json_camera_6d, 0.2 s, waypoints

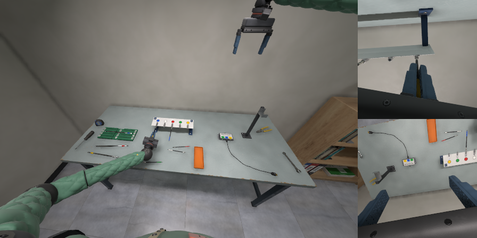R 328 -324 568, 0 75 67, -100 -3 3, 110. L -212 123 1003, 8 -60 80, -95 -29 -12, 5. Camera 880, 0 -74 -67
{"right": {"position": [0.328, -0.324, 0.568], "rotation": [-0.044, 0.666, -0.744, -0.999, -0.029, 0.034], "gripper": 0.110}, "left": {"position": [-0.212, 0.123, 1.003], "rotation": [-0.297, 0.747, 0.594, -0.951, -0.286, -0.115], "gripper": 0.005}}

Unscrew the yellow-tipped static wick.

{"right": {"position": [0.328, -0.324, 0.568], "rotation": [-0.045, 0.667, -0.743, -0.999, -0.029, 0.034], "gripper": 0.110}, "left": {"position": [-0.211, 0.124, 1.004], "rotation": [0.220, 0.794, 0.567, -0.967, 0.102, 0.233], "gripper": 0.000}}
